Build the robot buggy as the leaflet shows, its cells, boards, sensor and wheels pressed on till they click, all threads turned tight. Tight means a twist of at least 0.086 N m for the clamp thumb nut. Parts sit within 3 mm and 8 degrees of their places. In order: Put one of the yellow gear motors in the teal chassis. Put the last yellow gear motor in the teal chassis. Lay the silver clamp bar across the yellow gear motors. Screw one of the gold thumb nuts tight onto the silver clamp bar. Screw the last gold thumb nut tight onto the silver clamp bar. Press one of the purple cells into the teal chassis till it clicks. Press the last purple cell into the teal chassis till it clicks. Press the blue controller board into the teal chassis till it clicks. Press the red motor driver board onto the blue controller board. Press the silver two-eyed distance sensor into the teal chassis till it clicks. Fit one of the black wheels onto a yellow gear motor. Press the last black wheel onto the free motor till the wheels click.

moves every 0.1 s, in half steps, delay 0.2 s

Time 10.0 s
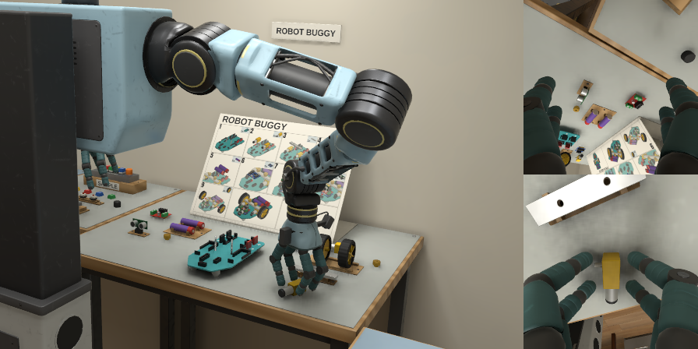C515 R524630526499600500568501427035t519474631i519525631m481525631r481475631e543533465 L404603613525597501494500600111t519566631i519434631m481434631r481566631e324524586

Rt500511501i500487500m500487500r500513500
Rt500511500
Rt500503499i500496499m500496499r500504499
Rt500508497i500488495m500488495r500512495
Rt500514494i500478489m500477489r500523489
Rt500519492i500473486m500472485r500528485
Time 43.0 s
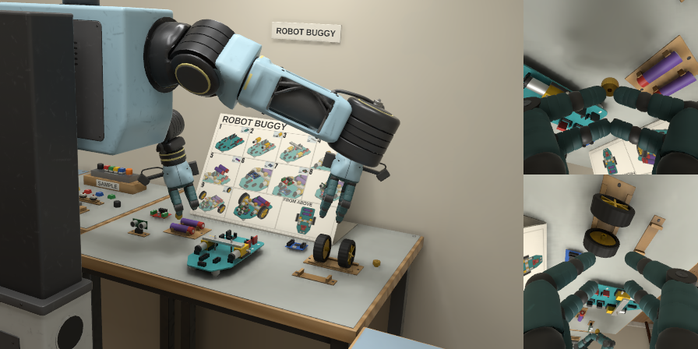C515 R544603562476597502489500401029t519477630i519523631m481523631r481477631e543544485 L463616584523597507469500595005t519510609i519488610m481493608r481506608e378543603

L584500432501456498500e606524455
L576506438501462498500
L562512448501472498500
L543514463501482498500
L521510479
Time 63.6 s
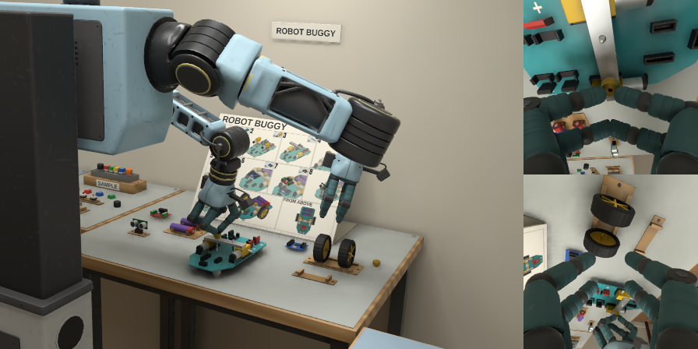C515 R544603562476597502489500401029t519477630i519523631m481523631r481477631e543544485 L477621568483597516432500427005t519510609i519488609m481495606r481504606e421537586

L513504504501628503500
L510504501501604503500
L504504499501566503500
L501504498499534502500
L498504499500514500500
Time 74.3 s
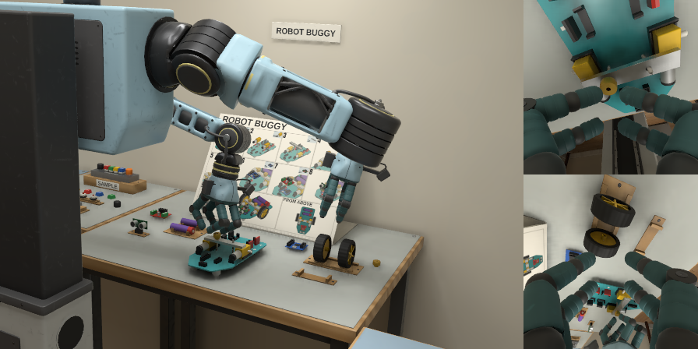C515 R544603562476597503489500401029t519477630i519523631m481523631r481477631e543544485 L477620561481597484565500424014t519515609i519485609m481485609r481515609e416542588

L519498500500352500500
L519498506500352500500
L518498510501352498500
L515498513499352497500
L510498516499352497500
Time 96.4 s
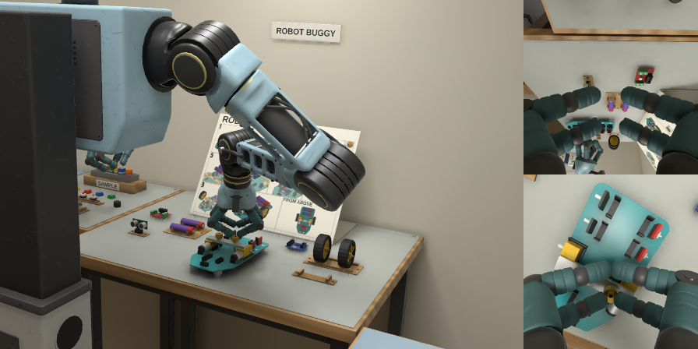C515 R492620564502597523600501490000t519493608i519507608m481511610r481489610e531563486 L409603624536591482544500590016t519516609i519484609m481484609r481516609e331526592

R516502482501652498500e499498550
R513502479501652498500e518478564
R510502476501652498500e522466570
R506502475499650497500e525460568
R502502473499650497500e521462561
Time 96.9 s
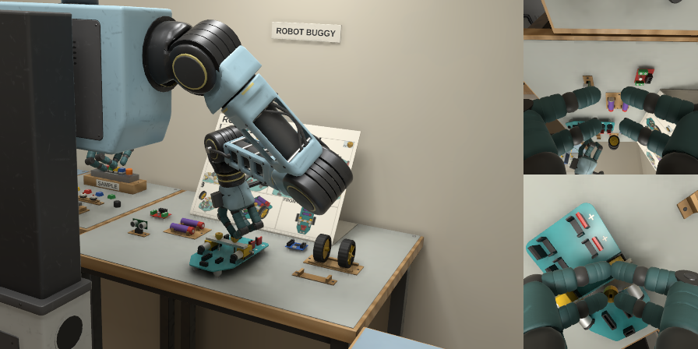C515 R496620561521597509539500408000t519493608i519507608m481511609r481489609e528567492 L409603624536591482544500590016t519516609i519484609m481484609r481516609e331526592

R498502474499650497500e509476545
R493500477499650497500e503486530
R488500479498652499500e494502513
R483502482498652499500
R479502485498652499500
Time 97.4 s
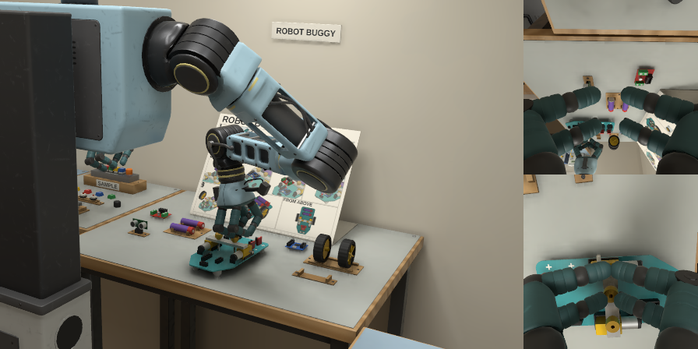C515 R495620556519597486439500421000t519493608i519507608m481511610r481489609e531561503 L409603624536591482544500590016t519516609i519484609m481484609r481516609e331526592

R478502491498650499500
R476502495498646499500
R480502498498628499500
R485502502498604499500
R489502501498566499500
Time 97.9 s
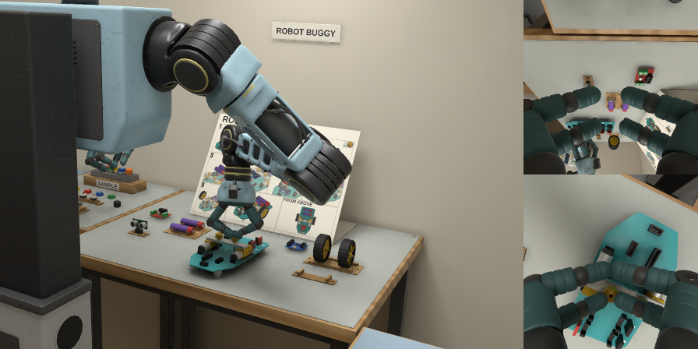C515 R490620554496597476401500515000t519493608i519507608m481511610r481489610e528565500 L409603624536591482544500590016t519516609i519484609m481484609r481516609e331526592

R494502498500536500500
R499500497499514502500
hold
hold
hold
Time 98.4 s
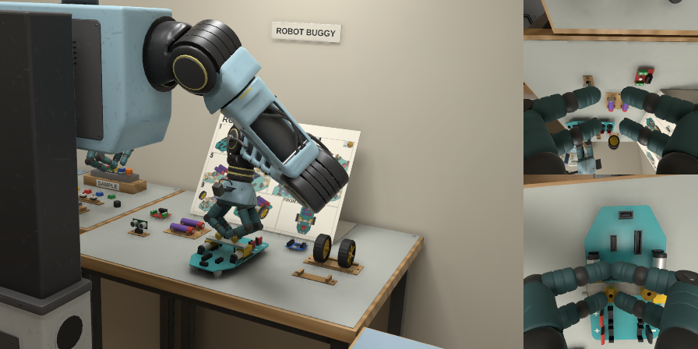C515 R488620555488597479414500550000t519493608i519507608m481511610r481489610e526568496 L409603624536591482544500590016t519516609i519484609m481484609r481516609e331526592

Rt500499500i500500499m500497498r500503498
R499496496t500496500i500503500m500500498r500500498
Rt500493500i500507500m500503499r500497499
R501496498501496498500t500493500i500507501m500504499r500496499
R505496497501474498500t500495501m500504500r500496500
R508496496500446500500
R514494496500408500500
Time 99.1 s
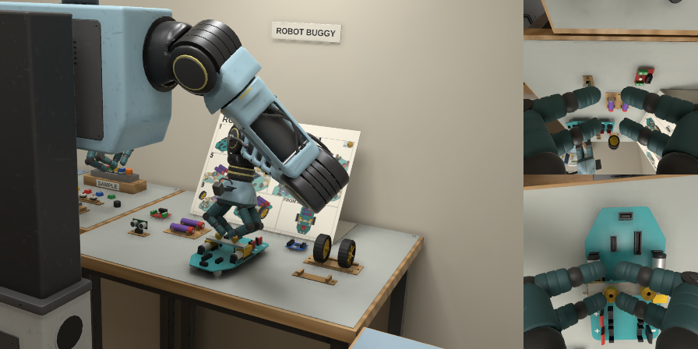C515 R488620554487597479414500550008t519487608i519512608m481513609r481487609e526568496 L409603624536591482544500590016t519516609i519484609m481484609r481516609e331526592

R520494498500380500500
R523496499500362500500
R524498503500356500500
R521498506500352500500
R517498512500352500500
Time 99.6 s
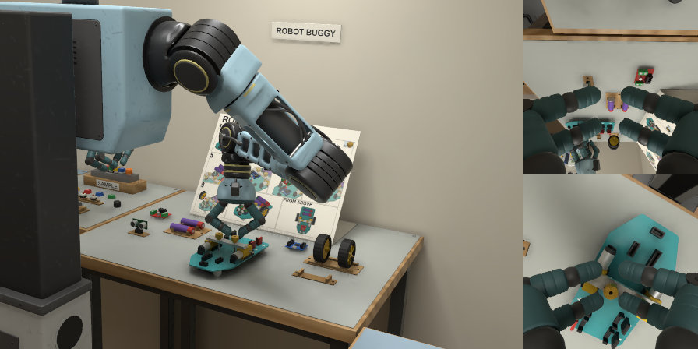C515 R491619554500597476400500499013t519485609i519514609m481515609r481485609e529564501 L409603624536591482544500590016t519516609i519484609m481484609r481516609e331526592

R514498515500352500500
R512500516500352500500
R507500517500352500500
R502500520500352500500
R496498520500352500500
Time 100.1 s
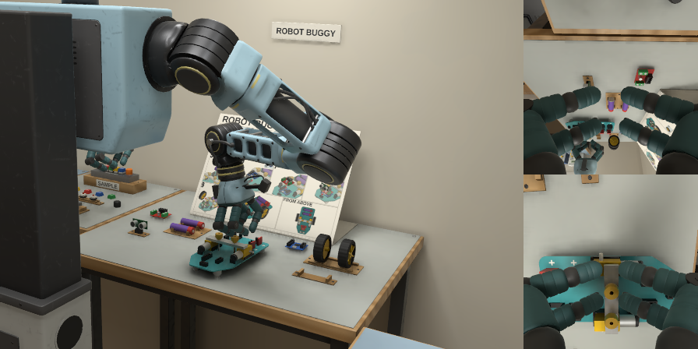C515 R496619557522597491461500408013t519485609i519515609m481515609r481485609e533557505 L409603624536591482544500590016t519516609i519484609m481484609r481516609e331526592

R492498519500352500500
R489498515500352500500
R486500512500352500500
R482500509499352502500
R479498506501352503500
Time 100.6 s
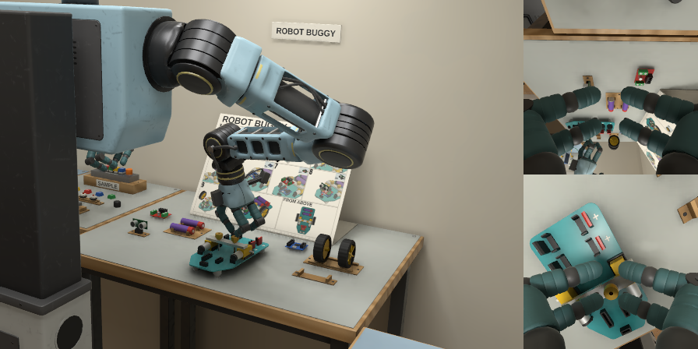C515 R495619562519597515562499422013t519485609i519515609m481515609r481485609e539549503 L409603624536591482544500590016t519516609i519484609m481484609r481516609e331526592

R479498502501352503500
R478498497501352503500
R480498492501352503500e511462504
R481498488501352503500
R484498485501352503500
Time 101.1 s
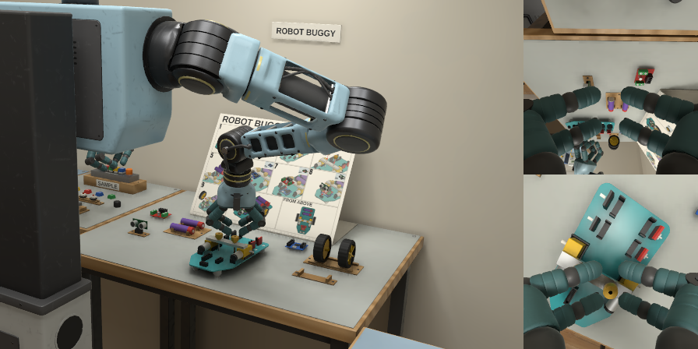C515 R490619564496597523599500516013t519485609i519515609m481515609r481485609e543542499 L409603624536591482544500590016t519516609i519484609m481484609r481516609e331526592

R487500481500352500500
R489500480500350500500
R494502479499354502500
R498504480499372502500
R501504484499396502500
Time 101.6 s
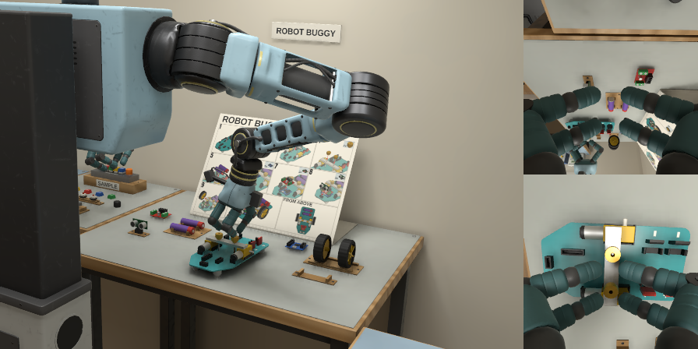C515 R487619561478597508534500594013t519485609i519515609m481515609r481485609e544536503 L409603624536591482544500590016t519516609i519484609m481484609r481516609e331526592

R502502488499434502500
R500502492500466500500
hold
hold
hold
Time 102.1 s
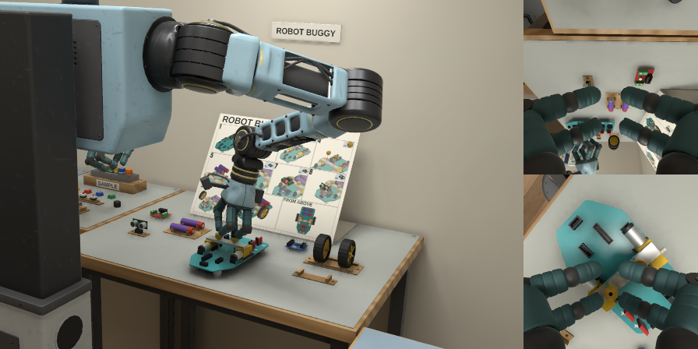C515 R486620558477597492468500595013t519485609i519515609m481515609r481485609e543535508 L409603624536591482544500590016t519516609i519484609m481484609r481516609e331526592

R501498498500504500500t500505500i500495500m500495500r500505500
R501498498500506500500
R501498498500508500500t500505499
R500500500500508500500t500505499i500495500m500495500r500505500
R500500500500510500500t500505500i500495500m500495500r500505500
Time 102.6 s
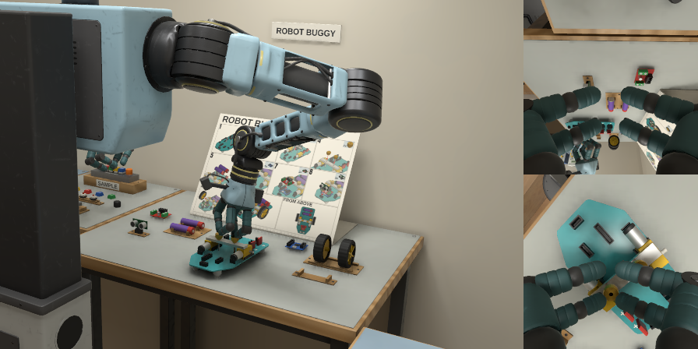C515 R486620558477597492468500595005t519489609i519511609m481512609r481488609e543535508 L409603624536591482544500590016t519516609i519484609m481484609r481516609e331526592

R500500500500514500500t500505500i500495500m500500501
R499502502500532500500t500502500i500498500m500500501
R498502506502556501500t500501499i500497498m500497499r500502499e504500487
R498504512502590501500t500502499r500502499
R502504515500618500500
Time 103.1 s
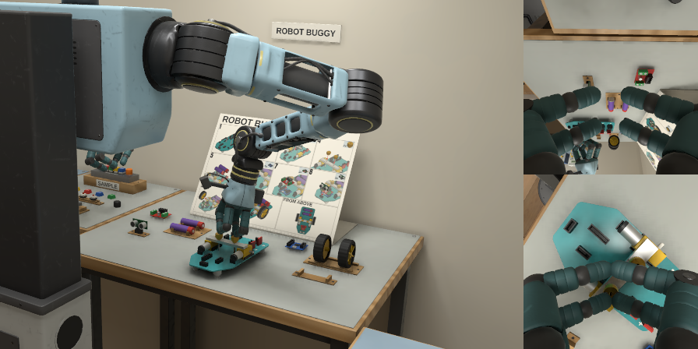C515 R486620558477597494478501597000t519494609i519507610m481508609r481493609e543535507 L409603624536591482544500590016t519516609i519484609m481484609r481516609e331526592

R507504517500636500500
R510504516500644500500
R515504513502648501500
R518504510501648503500
R519502506502648501500t500501498
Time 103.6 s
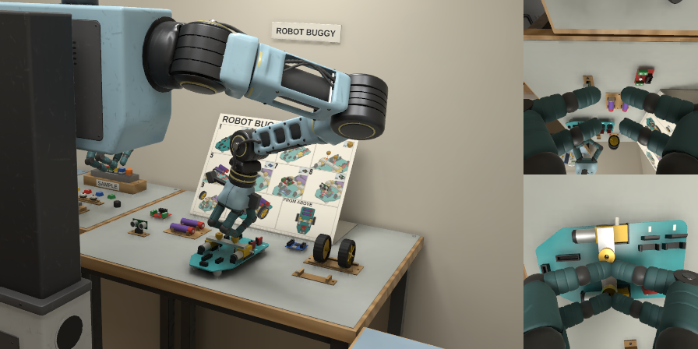C515 R487620562481597512554500584000t519494609i519507609m481507608r481494608e544537502 L409603624536591482544500590016t519516609i519484609m481484609r481516609e331526592

R520502502502648501500i500498498
R521502500503648499500e485534508
R522502496503648499500t500500499
R519502491503648499500
R519502487503648499500
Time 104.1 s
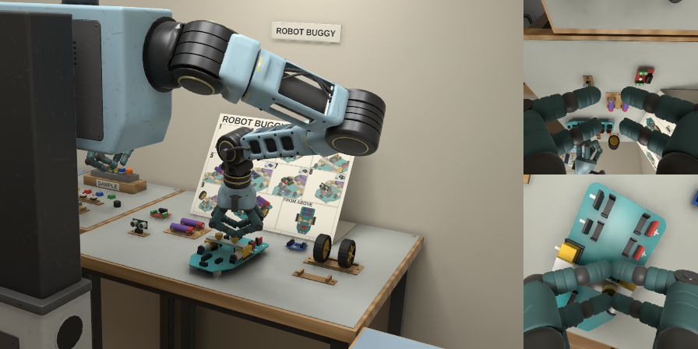C515 R492620564503597522599500485000t519494608i519507609m481507608r481494608e542543500 L409603624536591482544500590016t519516609i519484609m481484609r481516609e331526592

R514502483503648499500
R510502480501648498500
R507502477501648498500
R503502476499648497500
R499502477499648497500
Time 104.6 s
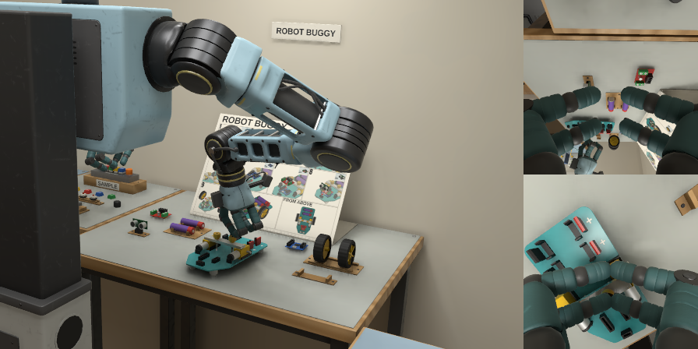C515 R496620561520597511546501411000t519493608i519507608m481507608r481494608e538552503 L409603624536591482544500590016t519516609i519484609m481484609r481516609e331526592

R494502477499648497500
R489502480499648497500
R487502481499648497500e476532497
R482502484499648497500t500501500m500499499
R481502488498648499500r500500499
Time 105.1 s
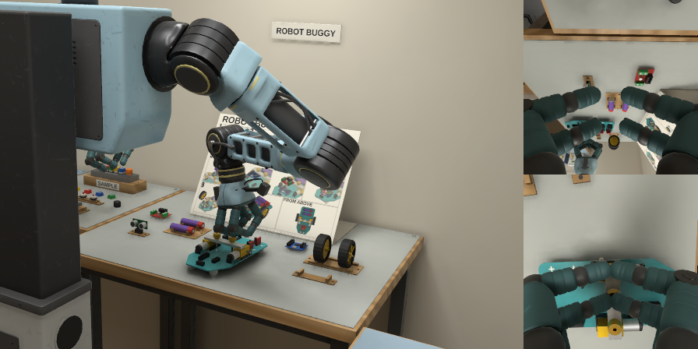C515 R495620556518597485437500422000t519493608i519507608m481507608r481494608e532560504 L409603624536591482544500590016t519516609i519484609m481484609r481516609e331526592

R480502492498648499500r500500499
R480502496498644499500r500499500
R484500499498626499500r500501500
R487500502498602499500r500501500
R491500501499566502500
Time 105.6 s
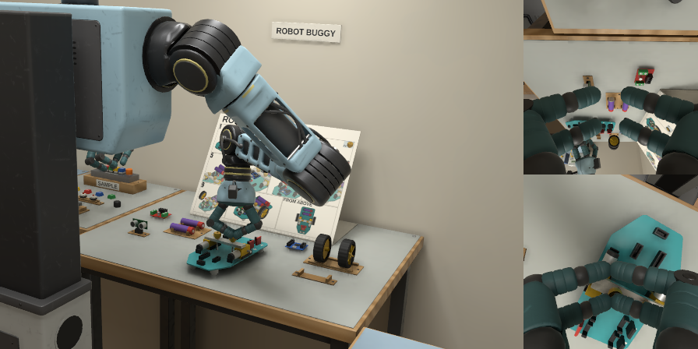C515 R490620554497597476401500515000t519493609i519507608m481507608r481494607e528566500 L409603624536591482544500590016t519516609i519484609m481484609r481516609e331526592

hold
hold
hold
Rr500501500
hold
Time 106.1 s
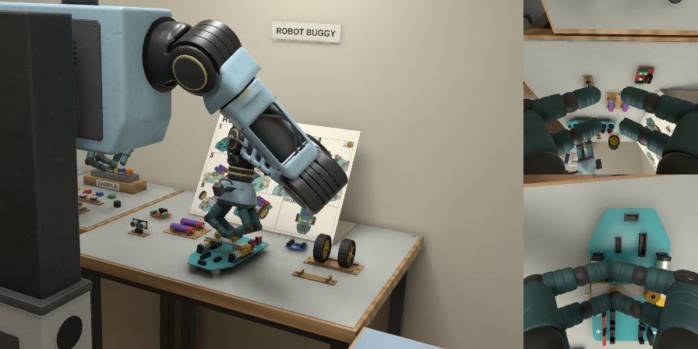C515 R488620555488597479414500550000t519493609i519507608m481507608r481494607e526568496 L409603624536591482544500590016t519516609i519484609m481484609r481516609e331526592

Ri500499499m500499500r500500501
R501498498t500497500i500503500m500503500r500496501
Rt500492500i500508500m500507501r500492501
R501498498t500491500i500508500m500508501r500491501
R503496497500486500500t500494501m500507502r500494501
R503496497500462500500m500506502
R508494496500428500500m500505501
R513494500500394500500m500502500e521468542
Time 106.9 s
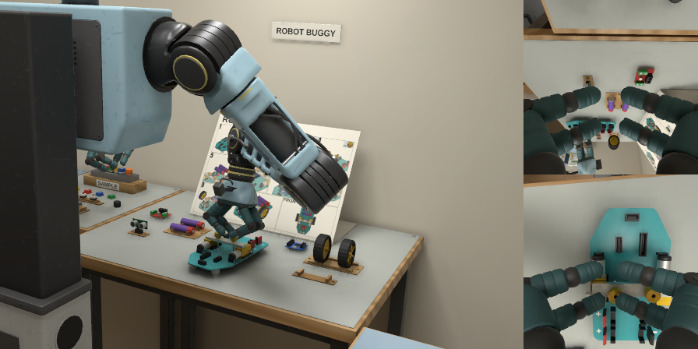C515 R489620555488597479413500549012t519485609i519514609m481513608r481486609e526568496 L409603624536591482544500590016t519516609i519484609m481484609r481516609e331526592

R518496501500370500500m500499500e526460546
R521496506500358500500t500500499
R520498508500354500500
R518498510500352500500
R515500513500352500500
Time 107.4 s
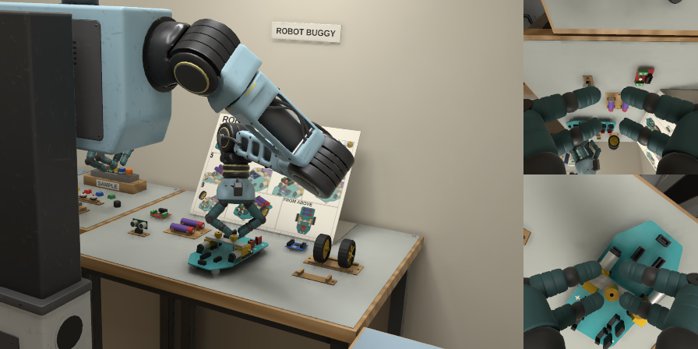C515 R492619555505597477402500478014t519485610i519515609m481516609r481485609e530562503 L409603624536591482544500590016t519516609i519484609m481484609r481516609e331526592

R512498516500352500500
R509498518500352500500
R505498518500352500500
R500500519500352500500
R496500520500352500500
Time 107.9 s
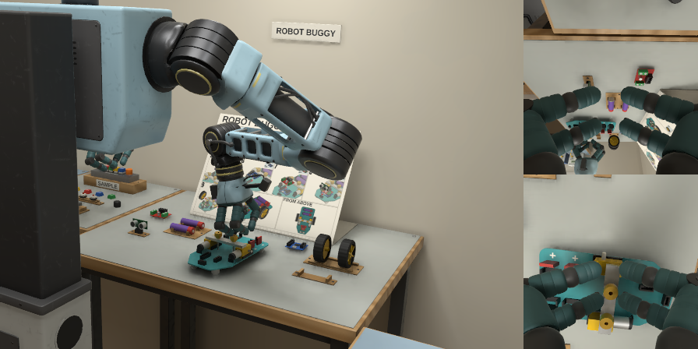C515 R495619559523597493471500404014t519485609i519515609m481515609r481485609e534556507 L409603624536591482544500590016t519516609i519484609m481484609r481516609e331526592

R490500518500352500500
R487498515502352501500
R482498511502350501500
R481498507502350501500
R480498504500352500500
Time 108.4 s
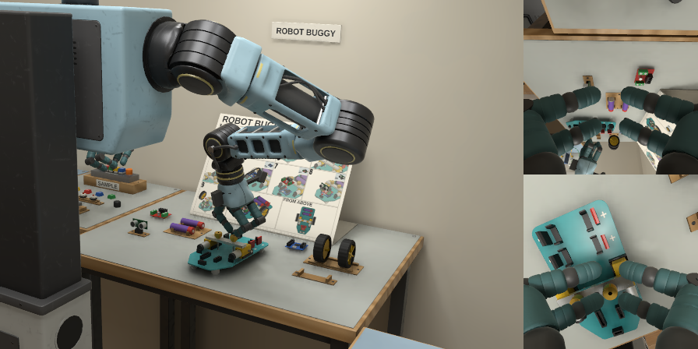C515 R494619564517597516570499428014t519485609i519515609m481515609r481485609e539548505 L409603624536591482544500590016t519516609i519484609m481484609r481516609e331526592

R477498499499352502500
R478498495499352502500
R480498490501352503500
R483498486501352503500
R484498483501352503500
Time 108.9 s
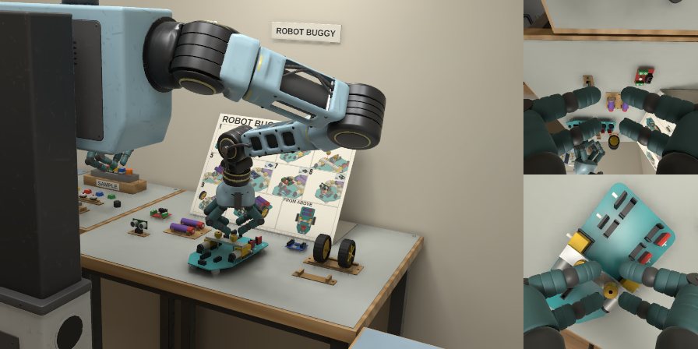C515 R489619565494597522596500527014t519485609i519515609m481515609r481485609e543540501 L409603624536591482544500590016t519516609i519484609m481484609r481516609e331526592

R489500482501352503500
R492502479499350502500e495482538
R496504478499362502500e492478546
R500504481500382500500e491482543
R502504486500416500500e492488531
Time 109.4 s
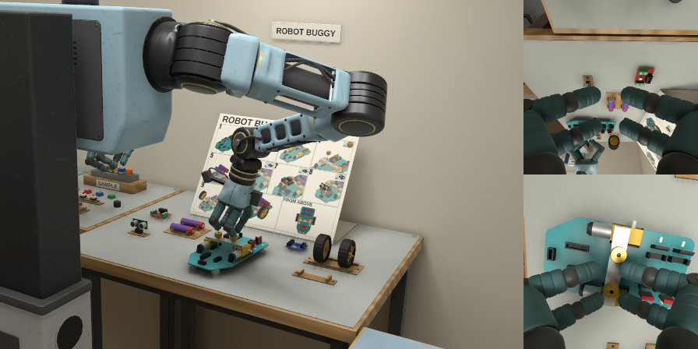C515 R486619561477597506524500597014t519485609i519515609m481515609r481485609e544536505 L409603624536591482544500590016t519516609i519484609m481484609r481516609e331526592

R501502490500452500500
hold
hold
R501498498500498500500
hold
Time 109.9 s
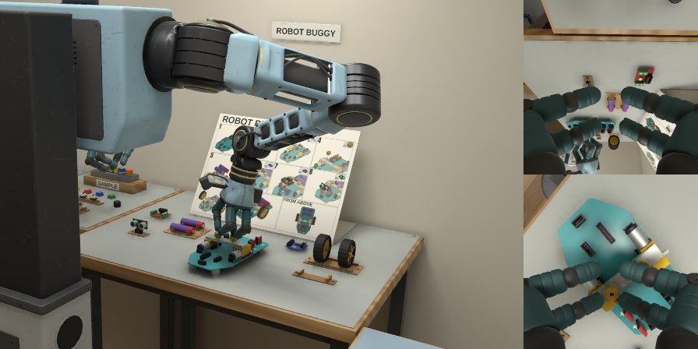C515 R486620559477597492468500595014t519485609i519515609m481515609r481485609e543533510 L409603624536591482544500590016t519516609i519484609m481484609r481516609e331526592

hold
R498500499500502500500t500505500i500495500m500495500r500505500
R497502501500506500500
R497502501500508500500m500495500r500505500
R498500499500510500500t500505500i500495500m500495500r500505500
R500500500500510500500i500495501m500499500r500500499
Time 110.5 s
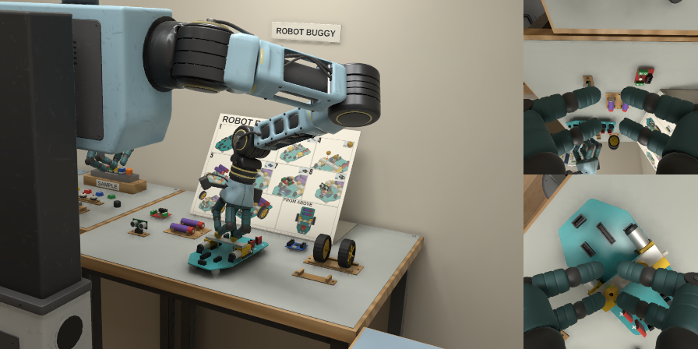C515 R486620559477597492467500595008t519488609i519512609m481512609r481488609e543533511 L409603624536591482544500590016t519516609i519484609m481484609r481516609e331526592

R500500500500510500500t500505500m500500499r500500499
R498502499500508500500t500503500i500497500m500499499r500501499
R498500499502512501500t500503497i500494495m500491494r500509495
R499500502502532501500t500505494i500490491m500487491r500513491
R498502506500556500500t500502497i500495495m500492495r500508495
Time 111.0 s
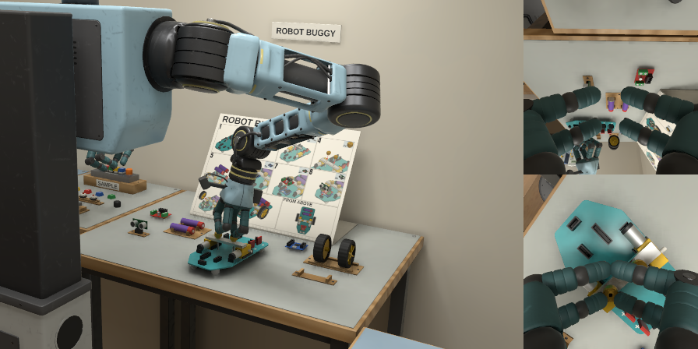C515 R485620559477597493474501597000t519494609i519507610m481511609r481489609e543534510 L409603624536591482544500590016t519516609i519484609m481484609r481516609e331526592

R500504513500590500500t500499501i500501500m500496498r500504498
R504504516500618500500t500498501
R507504517500636500500i500501500
R511504518502644501500
R514504515502646501500t500507494i500489491m500486489r500514489
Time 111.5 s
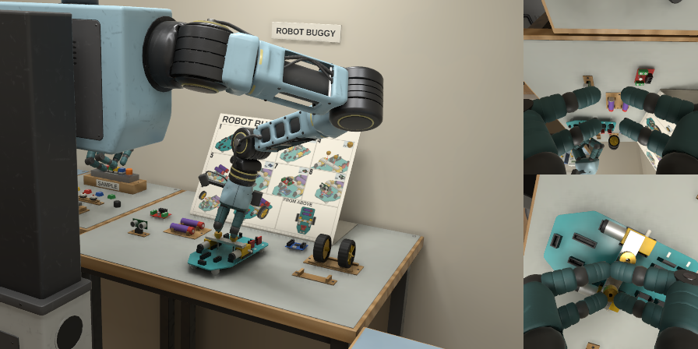C515 R485620561476597502510500600000t519493608i519506608m481511610r481489610e544535506 L409603624536591482544500590016t519516609i519484609m481484609r481516609e331526592

R517504512502646501500t500513488i500481480m500478478r500522478
R519504508501646503500t500516484i500479474m500474469r500526469e492530493
R522504505502648501500t500511489i500483481m500476474r500524474e489532501
R521504498502648501500t500508492i500487486m500479479r500522479e485534508
R523504494503648499500t500505495i500491490m500482484r500519484
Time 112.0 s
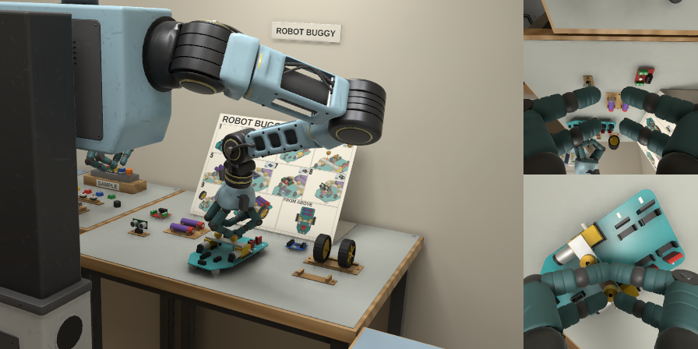C515 R489621565492597522594500535000t519495605i519504606m481510609r481489609e543540502 L409603624536591482544500590016t519516609i519484609m481484609r481516609e331526592

R520504489503648499500t500502497i500495494m500485488r500515488
R519504487503648499500t500499500i500500498m500490493r500511493
R515504484503646499500t500496502i500504501m500494496r500506496
R512504481501646498500t500495503i500506503m500496498r500504498
R509502478501646498500
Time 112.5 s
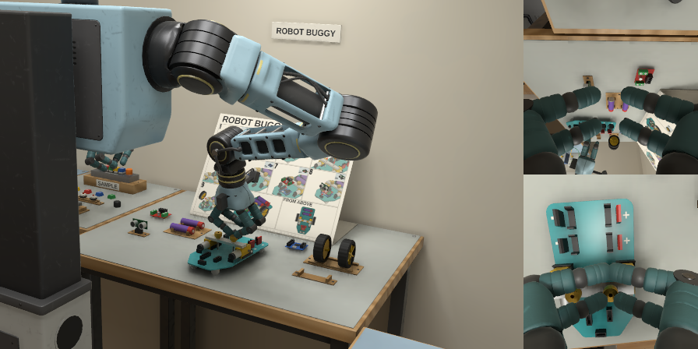C515 R493621564515597518577500436000t519493605i519505605m481510609r481489609e540547504 L409603624536591482544500590016t519516609i519484609m481484609r481516609e331526592

R503502476499648497500t500505496i500493494m500486490r500514490
R499502477499648497500t500513488i500482482m500478478r500522478
R494502477498648499500t500516484i500478475m500474470r500526470
R490504478500646500500t500511491i500485484m500475472r500525472
R486502479498646499500t500508494i500489490m500477477r500523477
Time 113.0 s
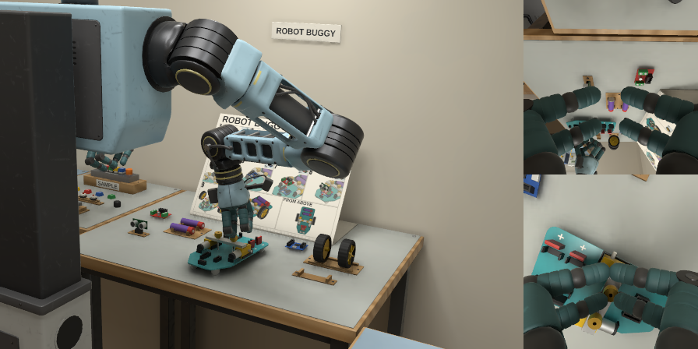C515 R495621560523597496483500401000t519494604i519504603m481511609r481489609e534556506 L409603624536591482544500590016t519516609i519484609m481484609r481516609e331526592

R483502482498646499500t500505496i500493493m500480482r500520482e480528490
R481502486498646499500t500502498i500497496m500483486r500517486e482528484
R480502492498646499500t500499500i500501499m500487490r500513490
R478502495498644499500t500496502i500504502m500492494r500508494
R482502499498626499500t500493504i500508505m500496498r500504498
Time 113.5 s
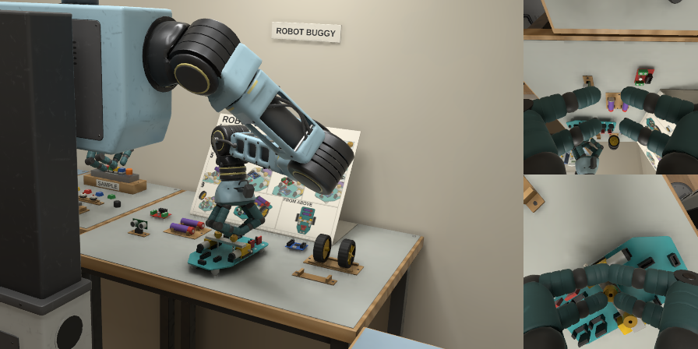C515 R492621556508597478406500465000t519494604i519504603m481511610r481489609e529563504 L409603624536591482544500590016t519516609i519484609m481484609r481516609e331526592

R485502500497602501500
R492502500499564502500t500504497i500495496m500486489r500514489
R496502499500534500500t500514488i500482483m500478478r500522478
Rt500517484i500478475m500474470r500526470
Rt500512489i500484484
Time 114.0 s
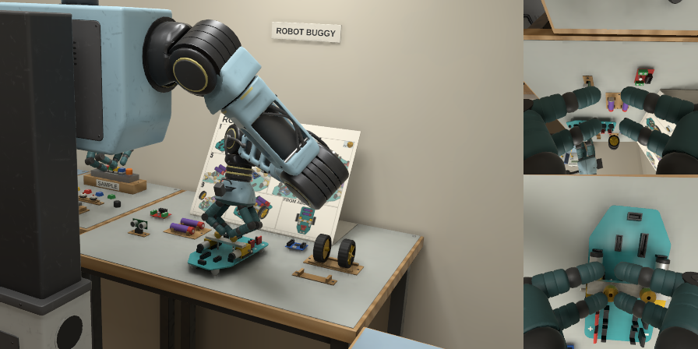C515 R488621556489597479411500546006t519488607i519510606m481511610r481489609e527567499 L409603624536591482544500590016t519516609i519484609m481484609r481516609e331526592

Rt500508492i500488489m500476474r500524474
Rt500505495i500492493m500478479r500522479
Rt500503496i500494494m500480481r500520481
R501500496t500496500i500503500m500488490r500512490
R501498496t500488504i500514505m500500497r500500497
Rt500486505i500518508m500504500r500496500
R501496496499486502500t500490504i500514507m500505500r500495500
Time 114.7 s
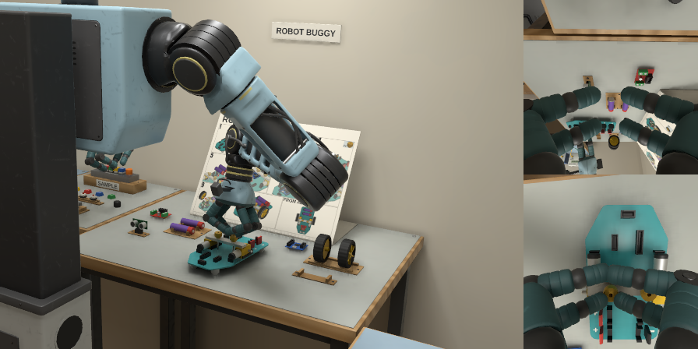C515 R488621556488597480414500551000t519492604i519504602m481511610r481489610e526568498 L409603624536591482544500590016t519516609i519484609m481484609r481516609e331526592

R504494495500460500500t500497502i500507504
R510494495500426500500i500501501r500498500
R516494496500392500500t500502500i500499500m500501500
R520496498500370500500t500502500i500498500
R523496501500358500500t500502500i500498500
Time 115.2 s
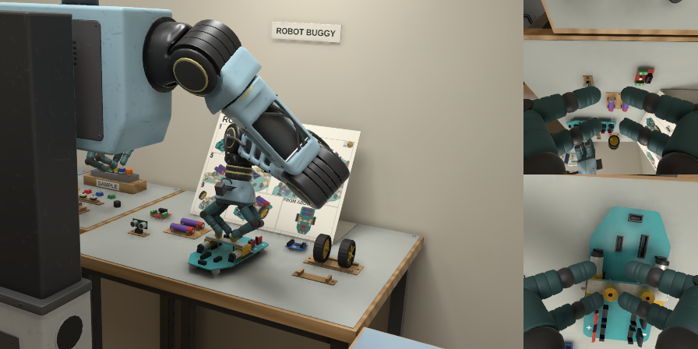C515 R488620556492597477406500534023t519480609i519519609m481515609r481485609e527566500 L409603624536591482544500590016t519516609i519484609m481484609r481516609e331526592

R522498505500354500500t500502500i500498500
R520498508500352500500i500498500
R517500512500352500500t500501500
R514500515500352500500t500501500
R509498518501352498500i500499500
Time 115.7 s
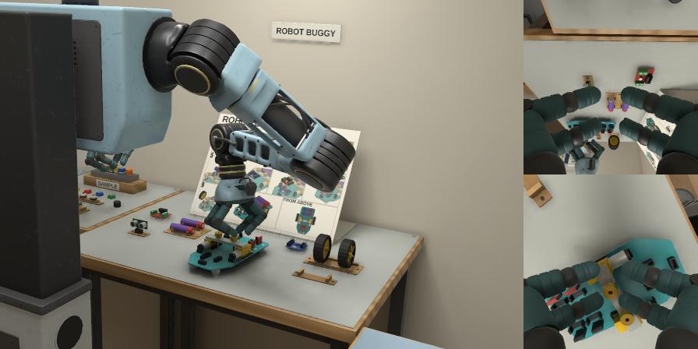C515 R493620557514597481420500440017t519483609i519517609m481515609r481485609e531561506 L409603624536591482544500590016t519516609i519484609m481484609r481516609e331526592

R505498518501352498500t500501500i500499500
R500498519500352500500
R494500519500352500500
R490500518500352500500
R487500515500352500500
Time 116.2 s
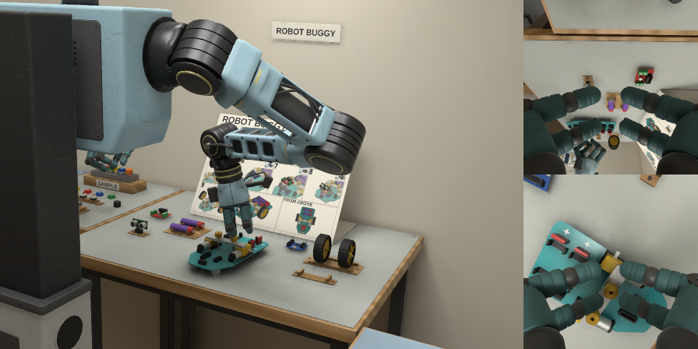C515 R495619561524597504514500401015t519484609i519516609m481515609r481485609e536553506 L409603624536591482544500590016t519516609i519484609m481484609r481516609e331526592

R484498512500352500500
R481498507500352500500
R478498504502352501500e521456486
R479498500501352503500
R478498495501352503500
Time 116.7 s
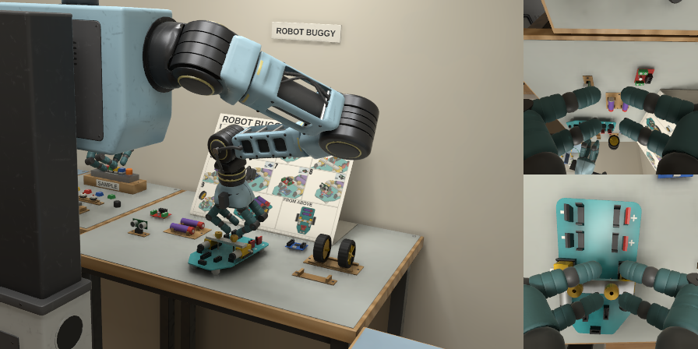C515 R492620565509597522593499464014t519485609i519515609m481515609r481485609e541545503 L409603624536591482544500590016t519516609i519484609m481484609r481516609e331526592

R480498490499352502500
R483498486502352501500
R484498483502350501500
R489500480501350503500
R492502479499350502500
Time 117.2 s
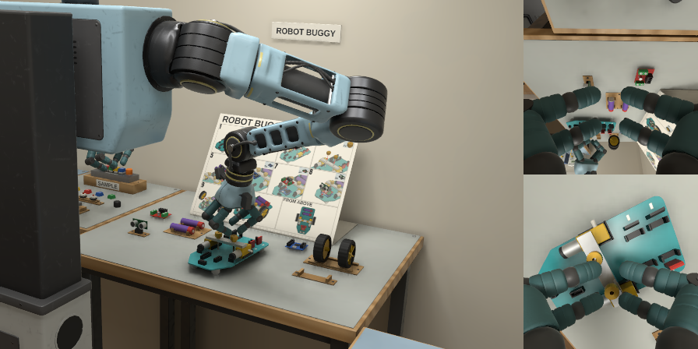C515 R487620564485597518577500564014t519485609i519515609m481515609r481485609e544538502 L409603624536591482544500590016t519516609i519484609m481484609r481516609e331526592

R496502480499362502500
R499504483500384500500e489488543
R500504485500416500500
R501502490500452500500
hold
